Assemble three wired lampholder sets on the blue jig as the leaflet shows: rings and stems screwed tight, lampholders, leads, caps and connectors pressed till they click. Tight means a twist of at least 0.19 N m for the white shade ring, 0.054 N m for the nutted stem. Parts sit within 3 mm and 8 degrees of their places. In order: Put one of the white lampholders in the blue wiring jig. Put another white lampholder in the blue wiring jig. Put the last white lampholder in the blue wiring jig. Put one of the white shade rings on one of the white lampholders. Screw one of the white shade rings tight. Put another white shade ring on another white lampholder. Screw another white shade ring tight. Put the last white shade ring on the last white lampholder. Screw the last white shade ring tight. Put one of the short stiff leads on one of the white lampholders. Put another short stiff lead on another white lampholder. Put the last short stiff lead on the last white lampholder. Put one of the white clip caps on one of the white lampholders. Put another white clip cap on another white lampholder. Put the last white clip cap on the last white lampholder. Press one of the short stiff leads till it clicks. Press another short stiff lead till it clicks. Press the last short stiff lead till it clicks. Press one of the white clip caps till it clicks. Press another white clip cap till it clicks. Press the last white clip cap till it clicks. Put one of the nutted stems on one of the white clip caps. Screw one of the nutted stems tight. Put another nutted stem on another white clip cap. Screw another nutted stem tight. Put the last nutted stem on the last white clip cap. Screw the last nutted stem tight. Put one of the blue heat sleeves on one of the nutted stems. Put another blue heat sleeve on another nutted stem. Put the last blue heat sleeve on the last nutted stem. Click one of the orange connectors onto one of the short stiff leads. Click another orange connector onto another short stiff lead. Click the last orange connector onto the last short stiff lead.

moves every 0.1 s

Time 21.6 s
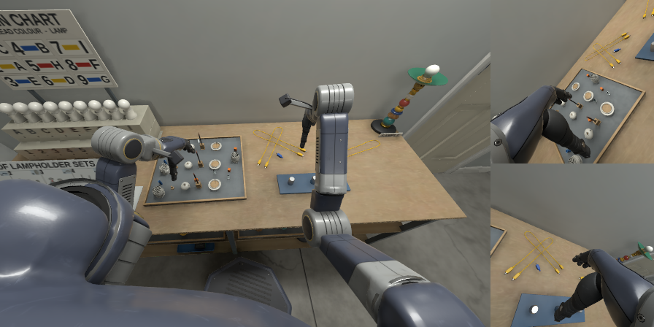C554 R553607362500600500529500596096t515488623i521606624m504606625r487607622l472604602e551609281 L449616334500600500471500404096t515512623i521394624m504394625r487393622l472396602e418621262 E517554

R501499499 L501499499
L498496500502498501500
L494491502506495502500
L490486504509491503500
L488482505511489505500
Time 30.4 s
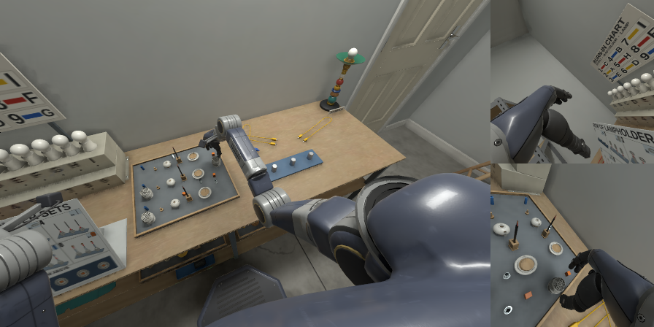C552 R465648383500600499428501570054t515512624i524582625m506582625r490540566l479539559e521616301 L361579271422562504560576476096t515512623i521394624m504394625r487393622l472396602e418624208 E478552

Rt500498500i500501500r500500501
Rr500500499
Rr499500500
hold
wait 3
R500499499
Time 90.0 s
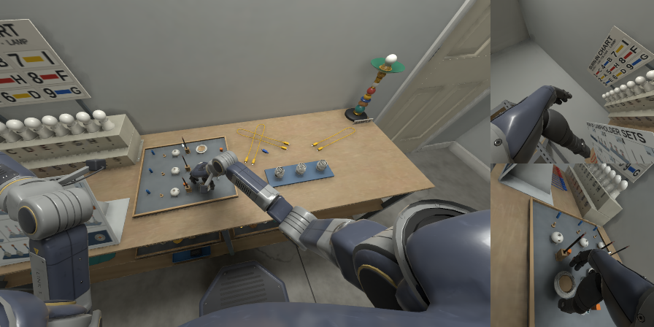C553 R455666344497600501408497540068t515505624i524588625m507588625r490540566l479539560e541623286 L372578299424562519554576464096t515512623i521394624m504394625r487393622l472396602e415623226 E489553

R501511499
R501506499
hold
R501499499
hold
Rt500505500i500494500m500496500
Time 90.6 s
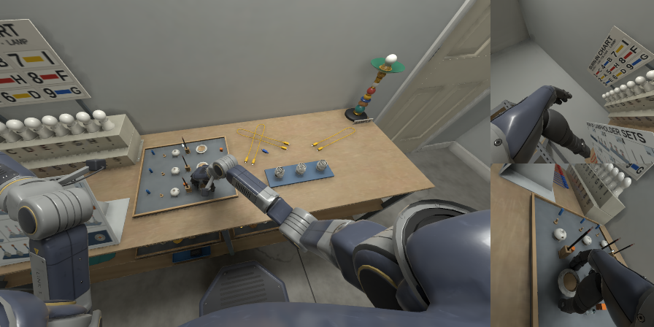C553 R455669344497600501408497540068t515505624i524588625m507588625r490540566l479539560e541623285 L372578299424562519554576464096t515512623i521394624m504394625r487393622l472396602e415623226 E489553

Rt500506500i500493500m500495500
Rm500495500
Rt500505500i500495500m500495500
Rt500504500m500495500
Rt500499500i500500501m500499500
Rt500504500i499498500m500499499r500500499l500500499
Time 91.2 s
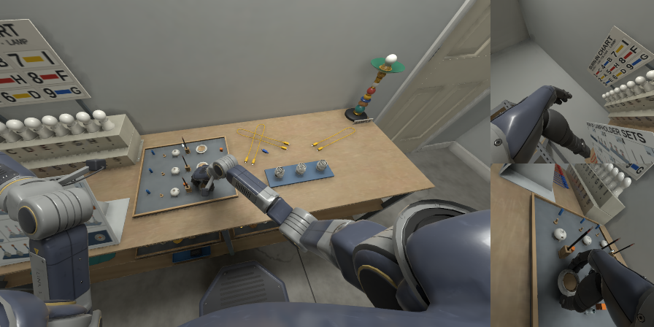C553 R455669344497600501408497540055t515511624i524581625m506581625r490540566l479539560e541623285 L372578299424562519554576464096t515512623i521394624m504394625r487393622l472396602e415623226 E489553

Rr500500497l500500498
R502497500t500505500l501500497
R505485500i500498500m500498500r500500497e504498504
R512474502r500500498l500501498e507499504
R529476505r500501498
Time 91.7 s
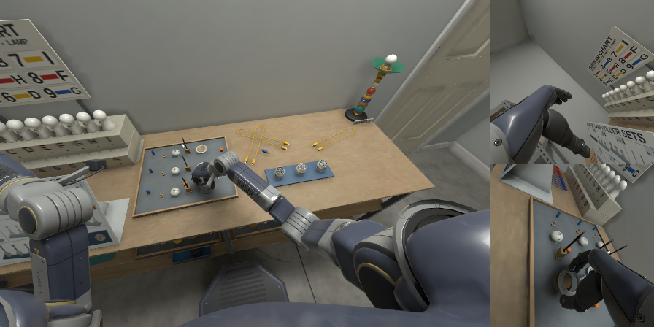C553 R458664345497600502408497540054t515512624i524580625m506581625r490540562l479539556e543623286 L372578299424562519554576464096t515512623i521394624m504394625r487393622l472396602e415623226 E489553

R546486508l500501499
R554490510
R555492510
R555492510
R555493510
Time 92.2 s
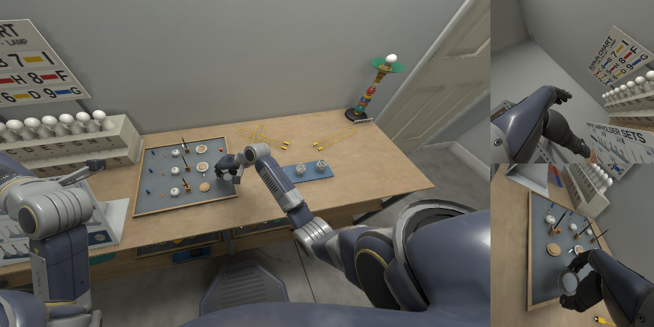C553 R485657350497600502408496540054t515512624i524580625m506581625r490541561l479540556e551627279 L372578299424562519554576464096t515512623i521394624m504394625r487393622l472396602e415623226 E489553

R554492510
R555492510
R555492510
R555492510
R554492510
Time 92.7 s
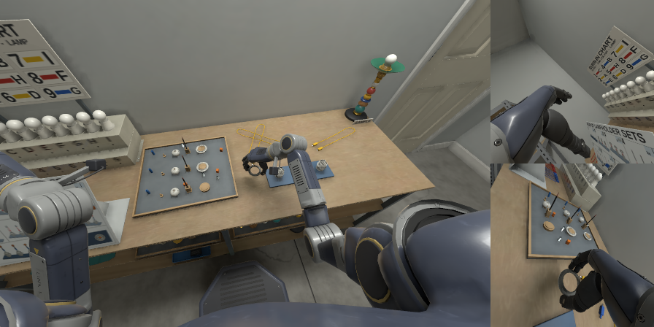C553 R514653356497600502408496540054t515512624i524580625m506581625r490541561l479540556e557627278 L372578299424562519554576464096t515512623i521394624m504394625r487393622l472396602e415623226 E489553

R554492509
R554492509
R554492509500500499500
R554492509
R554492509
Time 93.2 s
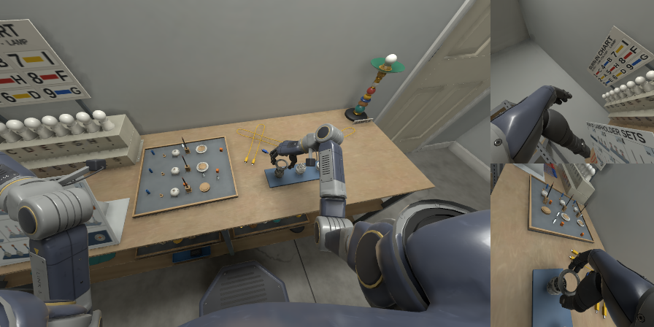C553 R543649362497600502408497540054t515512624i524580625m506581625r490541561l479540556e564624283 L372578299424562519554576464096t515512623i521394624m504394625r487393622l472396602e415623226 E489553

R555492509
R554492509
R554492509
R554492508
R553492508
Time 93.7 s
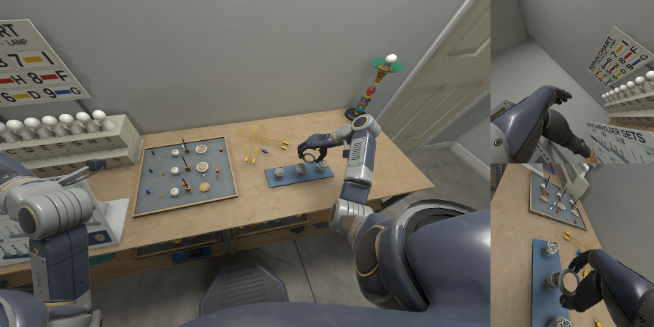C553 R573645368497600501408497540054t515512624i524580625m506581625r490541561l479540556e575616292 L372578299424562519553576464096t515512623i521394624m504394625r487393622l472396602e415623226 E489553

R549495508
R538505505
R526515503
R513522501
R504522500
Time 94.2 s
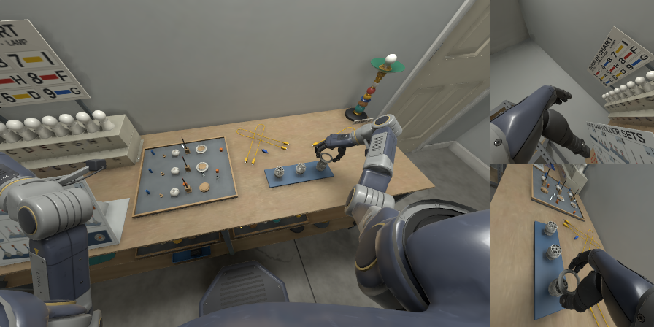C553 R591650371497600501408497540054t515512624i524580625m506581625r490541561l479540556e583608297 L372578299424562519553577464096t515512623i521394624m504394625r487393622l472396602e415623226 E489553

R500514499
hold
hold
hold
hold
R499499499
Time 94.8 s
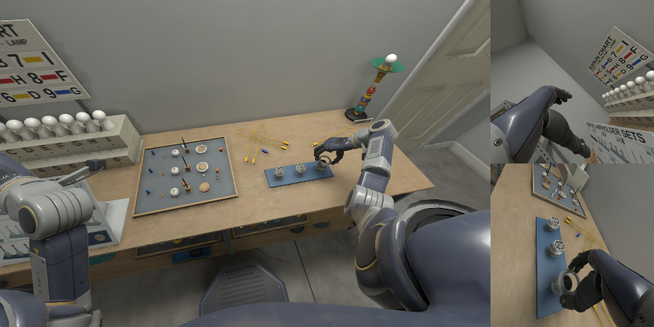C553 R591654371498600502408497540054t515512624i524580625m506581625r490541561l479540556e583609297 L372578299424562519553577464096t515512623i521394624m504394625r487393622l472396602e415623226 E489553

R498499499
hold
hold
hold
R499500499498500498500
R499502500496500495500
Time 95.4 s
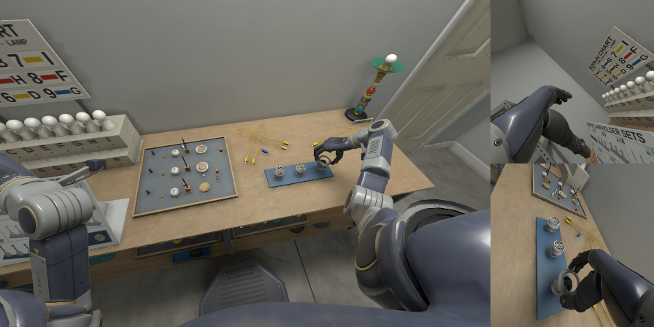C553 R591654371499600500408499540054t515512624i524580625m506581625r490541561l479540556e583609297 L372578299424562519553577464096t515512623i521394624m504394625r487393622l472396602e415623226 E489553

R498503500496500494500
R498503500496500494500
R499503500497500494500
R499503500497500495500
R499503499
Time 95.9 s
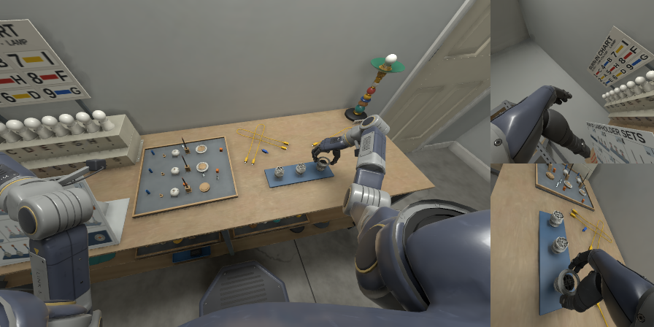C553 R591656371510599493409511539054t515512624i524580625m506581625r490541561l479540556e582608298 L372578299424562519553577464096t515512623i521394624m504394625r487393622l472396602e415623226 E489553

R499503499
R500503498
R500503498
R502501498
R502500498
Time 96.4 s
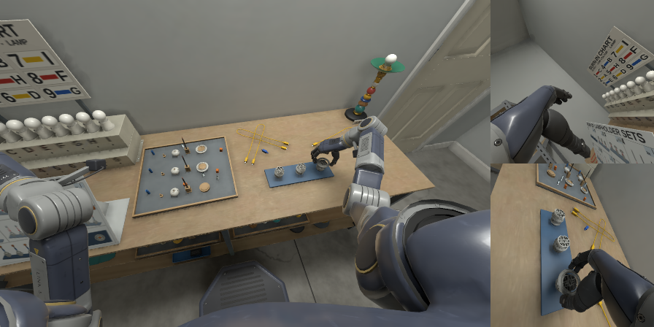C553 R591658371510599493409512539054t515512624i524580625m506581625r490541561l479540556e582608298 L372578299424562519553577464096t515512623i521394624m504394625r487393622l472396602e415623226 E489553

R502500498502500503500
R502500498503500507500
R502500498504500509500
R502501499504500508500
R501501499502500505500
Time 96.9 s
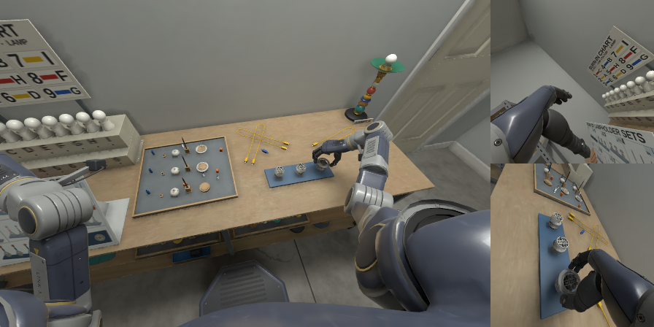C553 R591658371498600498408499539053t515512624i524580625m506581625r490541561l479540556e583608298 L372578299424562519553577464096t515512623i521394624m504394625r487393622l472396602e415623226 E489553

R500501499
hold
hold
hold
Rt501502500i500499500m500499500
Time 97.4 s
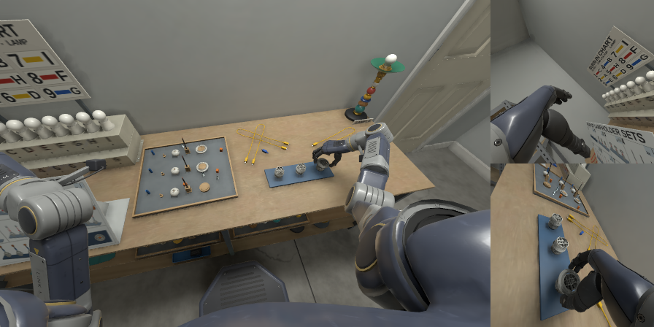C553 R591659371497600498408498539053t515512624i524580625m506581625r490541561l479540556e583607298 L372578299424562519554576464096t515512623i521394624m504394625r487393622l472396602e415623226 E489553

Rt499500500i500499500m500499500
Rt500498500i500502500m500502500
Rt500497500i500503500m500503500
Rt500497500i500503500m500503500
Rt500498500i500503500r500500501l500500501
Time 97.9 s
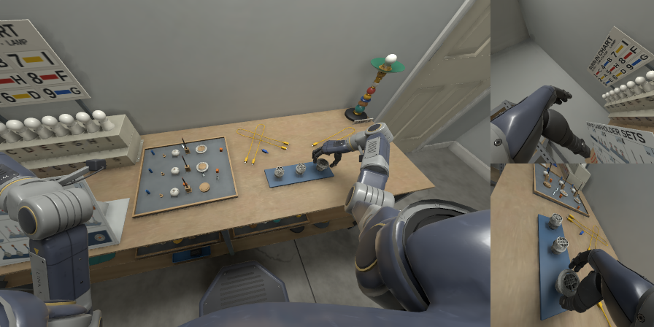C553 R591659371497600498408498539060t514509624i524583625m507584625r490541561l479540556e583607298 L372578299424562519553577464096t515512623i521394624m504394625r487393622l472396602e415623226 E489553

R499499499r500500502l500500502
Rr500499503
Rr500499503l500500502
R500498499
R500495499501500499500r500500502
R500492499502500499500l500499501
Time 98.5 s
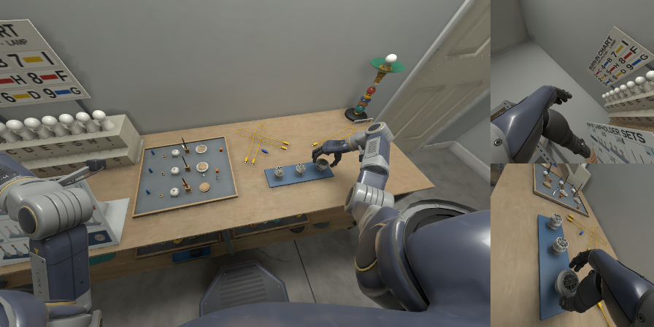C553 R591658371498600499408498539061t514509624i524585625m507585625r491540565l479540558e583608298 L372578299424562519553577464096t515512623i521394624m504394625r487393622l472396602e415623226 E489553

R500491498502500499500
R500491499
R500493499
hold
hold
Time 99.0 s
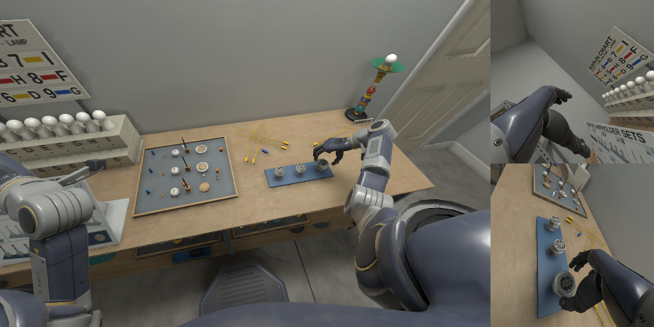C553 R591655371498600500408498539061t514509624i524585625m507585625r491540566l478539559e583609297 L372578299424562519553577464096t515512623i521394624m504394625r487393622l472396602e415623226 E489553

hold
R500501499t501505500i500495500m500495500
R500502499
Ri500495500m500495500
Rt500504500i500495500m500495500
Rt500504500i500495500m500495500
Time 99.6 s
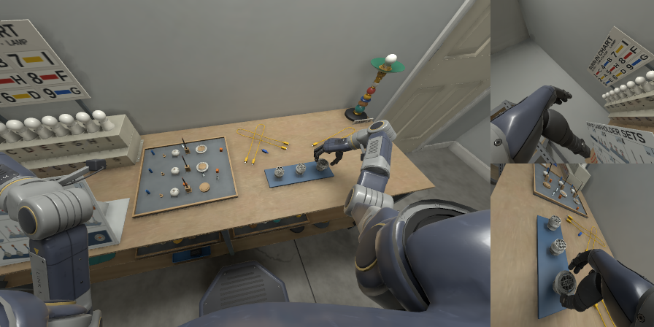C553 R591655371498600500408498539050t515514624i524579625m506579625r491540566l478539559e583609297 L372578299424562519553577464096t515512623i521394624m504394625r487393622l472396602e415623226 E489553

R499500499t500504500
R499504499m500499500
R500507499500504500500t500510499i499495499m500495499r499500498l501500499e501503495
R500506499500523500500t500502500i500498500m500499500r499500500l501500500
R500502499500543500500t500499500i500501500m500501500
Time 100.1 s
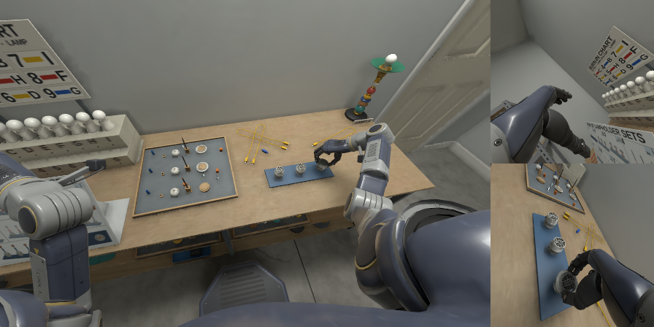C553 R591657371498600501415498552039t515520624i524574625m507573625r490540565l479539559e582612293 L372578299424562519553576464096t515512623i521394624m504394625r487393622l472396602e415623226 E489553

R500502498500555500500m500502501r500500501l500500501
R500502499500559500500t500498500m500502501
R499502499500559500500
R499502499500558500500e459517480
R500502499500557500500m499501501e456510492
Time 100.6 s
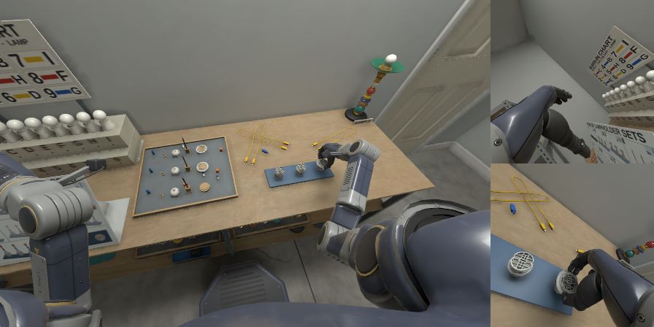C553 R591657372499600502503498600043t515518624i524575625m507575625r490540566l479539560e563627277 L372578299424562519554576464096t515512623i521394624m504394625r487393622l472396602e415623227 E489553

R501502499500556499500e458503502
R501502498499554499500t501500500e462497512
R501502498499553500500
R500502498499554500500
R501503498499557500500t500501500
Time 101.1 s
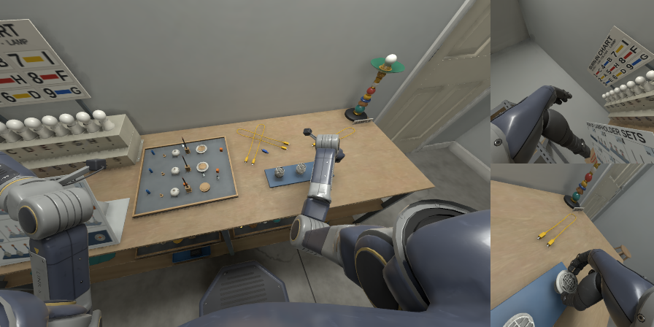C553 R591657372501600501586498551043t515518624i524575625m506576625r490540566l479539560e547625283 L372578299424562519554576464096t515512623i521394624m504394625r487393622l472396602e415623226 E489553

R501503498499559500500
R501503498499559500500
R500501498499553500500
R500497498499532500500
R501494498499506500500
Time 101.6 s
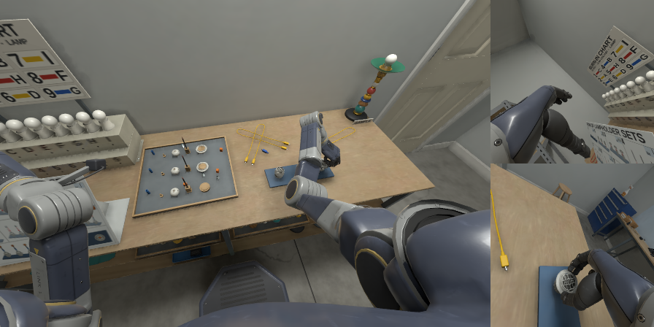C553 R591657371502600500592498462043t515518624i524575625m506576626r490540566l479539560e544610305 L372578299424562519554576464096t515512623i521394624m504394625r487393622l472396602e415623226 E489553

R501494498500476501500
R499497498500454501500m500499499
R499498498500444500500
R500499499500441500500
R501500499500441500500
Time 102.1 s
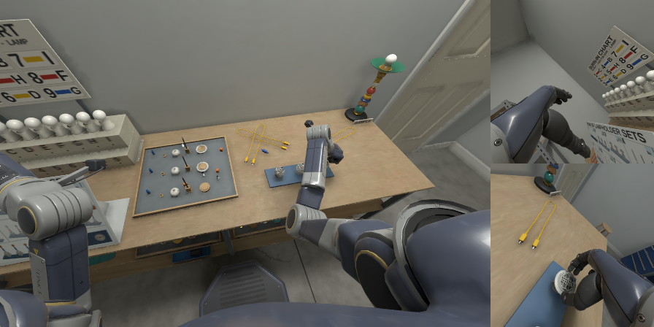C553 R591656371501600500592499539042t515518624i524575625m506575625r490540566l479539560e545623287 L372578299424562519554576464096t515512623i521394624m504394625r487393622l472396602e415623226 E489553

R502499499501443500500e523514468
R501499499501444500500e533509476
R501500499501445501500e538504485
R501500499501445501500e543497494
R501500499501444501500e544491505
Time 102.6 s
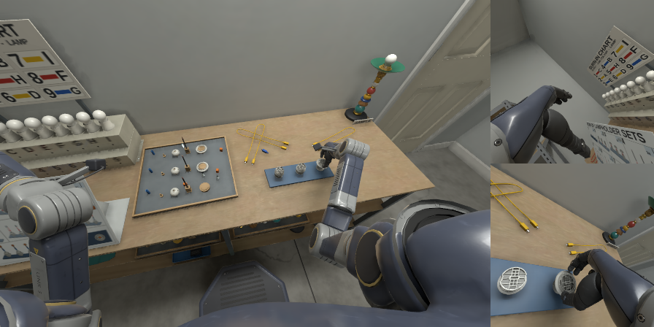C553 R591656371501600501511499599042t515518624i524575625m506575625r490540566l479539560e562627276 L372578299424562519554576464096t515512623i521394624m504394625r487393622l472396602e415623226 E489553

R502501498500443501500
R502500499500442501500
R502499499500442501500
R502499499500444501500
R502498499500456501500
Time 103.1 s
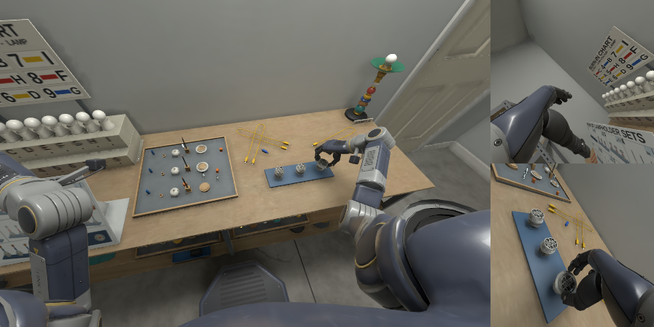C553 R591656371499600501418499557042t515518624i524575625m506575625r490540566l479539560e582614291 L372578299424562519553577464096t515512623i521394624m504394625r487393622l472396602e414623226 E489553

R501497498500477501500
hold
hold
hold
R501503499
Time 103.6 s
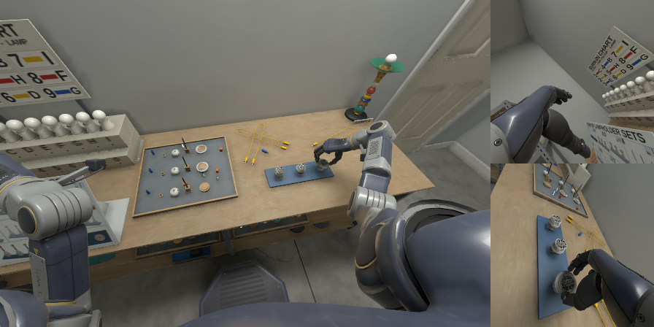C553 R591656371498600501408498539042t515518624i524575625m506575625r490540566l479539560e585609296 L372578299424562519553577464096t515512623i521394624m504394625r487393622l472396602e415623226 E489553

R501507499500504500500
R500506500500522500500
R499502499500541500500
R499502498500553500500m500501501
R499502498499558500500
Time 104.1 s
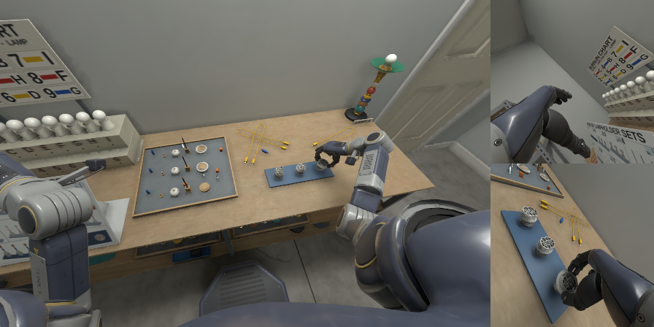C553 R591658371499600502440498580042t514518624i524575625m506575624r490540566l479539560e576620285 L372578299424562519554576464096t515512623i521394624m504394625r487393622l472396602e415623227 E489553

R499501499499559500500
R499501500500558500500e458517480
R500502500500557500500e455510492
R501502498500556499500e457504501
R501502498500555499500m500500501e460498511
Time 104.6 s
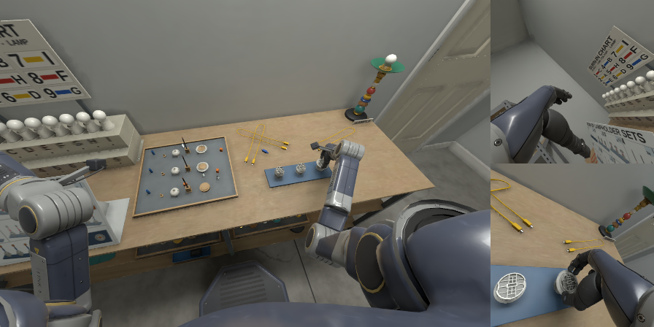C553 R591658372500600502541498591042t514518624i524575625m506576625r490540566l479539560e555628277 L372578299424562519554576464096t515512623i521394624m504394625r487393622l472396602e415623227 E489553

R501502498500555499500t501500500m500500501e466493520
R500502499499556500500
R500503499499558500500
R500503499499559500500
R500503498499559500500
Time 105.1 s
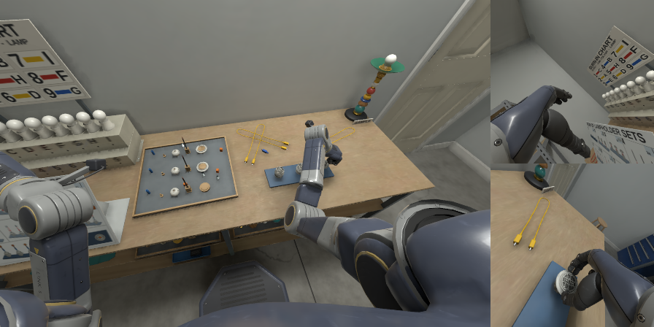C553 R592658372501600501600498509042t515518624i524575625m507576625r490540566l479539560e543620293 L372578299424562519554576464096t515512623i521394624m504394625r487393622l472396602e415623227 E489553

R500502498499553500500
R500498498499532500500t501500500m500499500
R500494498499505500500
R501494498500476501500
R500497498500454501500
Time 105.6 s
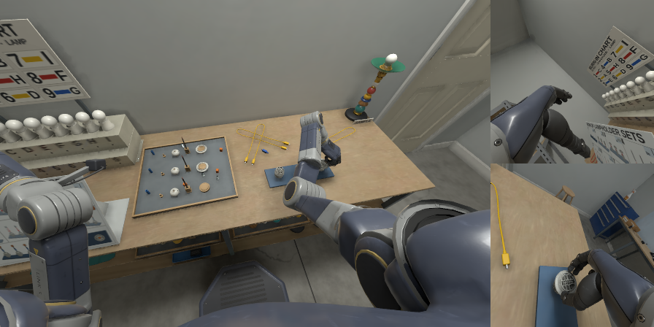C553 R591656371501600499597498476042t516518624i524575625m507575626r490540566l479539560e542613301 L372578298424562519554576464096t515512623i521394624m504394625r487393622l472396602e415623226 E489553

R500498498501444500500t499500500
R500499499501441500500
R500499500500441500500
R501499500500443500500e526515468
R501499499501444500500e536510475
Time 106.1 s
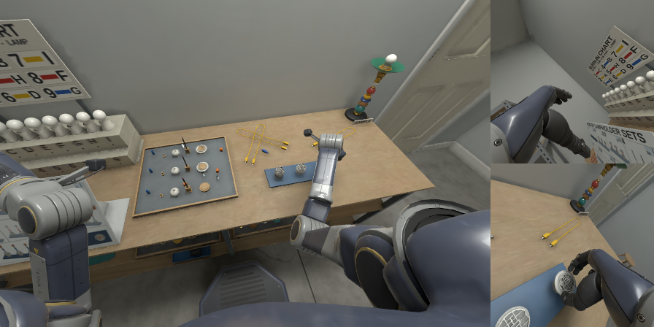C553 R591656371501600500567499574042t515518624i524575625m507575626r490540566l479539560e549627280 L372578299424562519554576464096t515512623i521394624m504394625r487393622l472396602e415623226 E489553

R501501498501445501500e538504484
R501500499501445501500e542497495
R501500499500444501500e544491506
R502500499500443501500
R503500499500442501500
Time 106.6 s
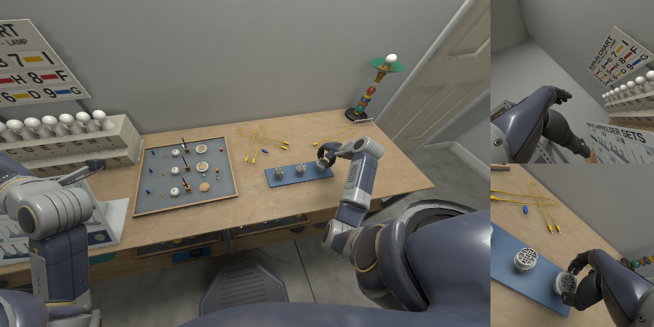C553 R591656371500600501469499595042t515518624i524575625m507575626r490540566l479539560e570624280 L372578299424562519554576464096t515512623i521394624m504394625r487393622l472396602e414623227 E489553

R502499499500442501500
R502499499500444501500
R502500498500456501500
R501503498500477501500
R500505498500503501500
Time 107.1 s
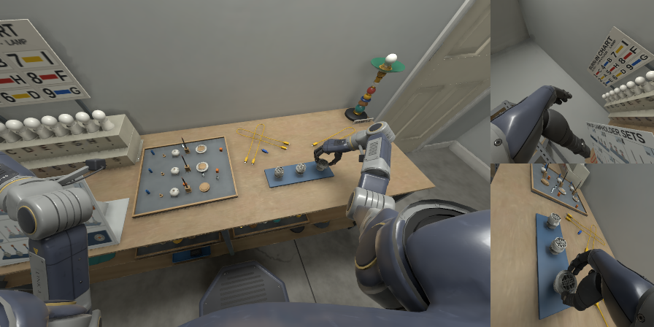C553 R591657371499600501408498540042t515518624i524575625m507575626r490540566l479539560e584609295 L372578299424562519553577464096t515512623i521394624m504394625r487393622l472396602e414623226 E489553

R500503498500530500500
R500502498499548500500
R500502499499556500500
R501503499500559500500
R501502499500559500500e461521472
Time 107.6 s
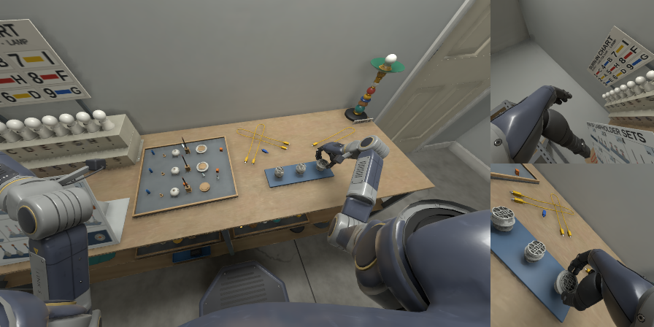C553 R591658371499600502466498594042t515518624i524575625m507575625r490540566l479539560e571624280 L372578299424562519554576464096t515512623i521394624m504394625r487393622l472396602e414623227 E489553

R501502499500559500500m499501501e457514484
R501502499500557500500t501500500e456508495
R502502499500556499500e459502506
R502502499499557499500e460495517
R501502498499558500500e466489526
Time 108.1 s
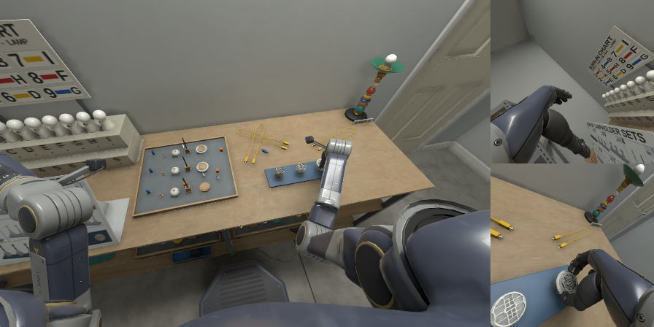C553 R591658372501600501565498576042t515518624i524575625m506575625r490540566l479539560e549627279 L372578299424562519554576464096t515512623i521394624m504394625r487393622l472396602e415623227 E489553

R501503498500559500500
R502503498499560500500
R501503498499560500500
R501503498499559500500
R501502498500544500500
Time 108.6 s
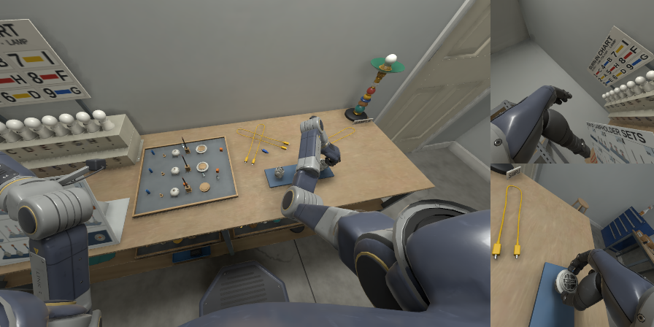C553 R591658372501600500597499477042t515518624i524575625m506576625r490540566l479539560e542613302 L372578299424562519554576464096t515512623i521394624m504394625r487393622l472396602e415623226 E489553

R501501498500520500500
hold
R501502497500502500500m500499500
hold
hold
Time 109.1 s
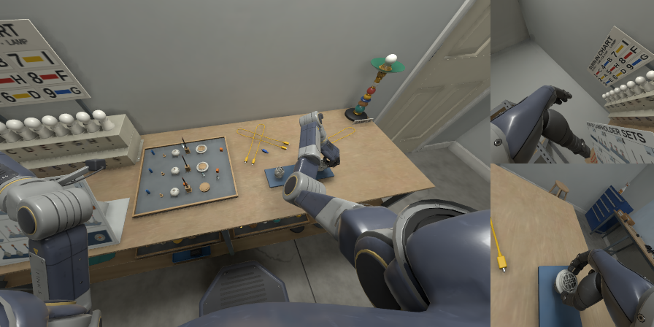C553 R591658371502600499592498461042t516518624i524575625m506576625r490540566l479539560e543609307 L372578299424562519554576464096t515512623i521394624m504394625r487393622l472396602e415623226 E489553

R501501498
R501497498t499500501m500499501
R501494499500496500500
R501494499501477500500
R500497499501456501500m500500499
R500498498500444500500t500500499
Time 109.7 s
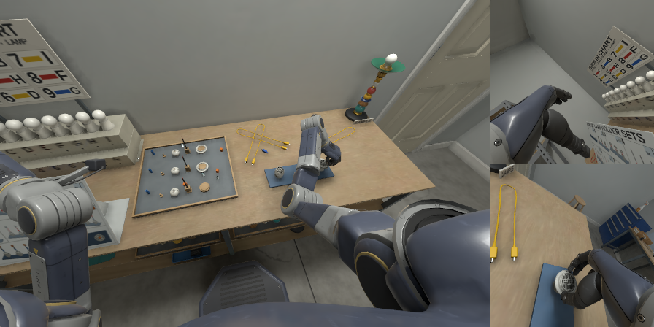C553 R591656371501600500600499494042t515518625i524575625m506575626r490540566l479539560e541616297 L372578299424562519554576464096t515512623i521394624m504394625r487393622l472396602e415623226 E489553

R500498498500441500500
R501499499500442500500
R502499500501443500500e524516467
R502499500501444500500e535511474
R501500498501445500500e539505483
